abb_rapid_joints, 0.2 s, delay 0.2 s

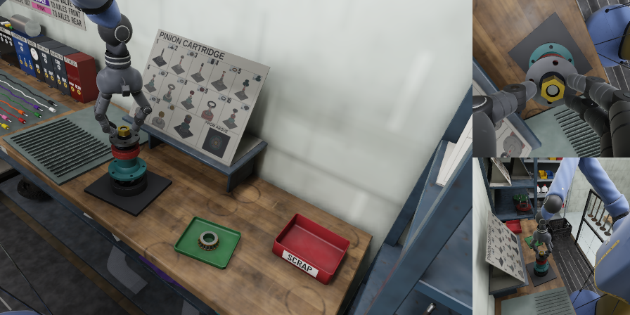R joints 132 7 -112 118 -55 30 19, 551 130 232, -1 0 -100, -100 -6 1, 38, tips 0 -31 176, 15 30 178, -15 29 178. Torso joints 672. Base. Camera 528 -716 744, 33 74 -59, 94 -33 11
MoveAbsJ [132.5,6.9,-112.2,118.1,-55.1,30.0,18.9], vmax, fine, tool0;
g_MoveTo 38.1;
Set_thumb [0.0,-31.0,176.5];
Set_index [15.2,29.6,177.7];
Set_middle [-15.2,29.4,178.2];
Set_torso [672.0];
Set_base [0.0,0.0,0.0];

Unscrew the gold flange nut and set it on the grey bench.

MoveAbsJ [129.6,7.9,-109.0,117.9,-59.7,28.8,61.1], vmax, fine, tool0;
g_MoveTo 38.2;
Set_thumb [0.0,-31.4,176.0];
Set_index [15.2,30.0,177.8];
Set_middle [-15.2,29.8,178.2];
Set_base [0.0,0.1,0.0];
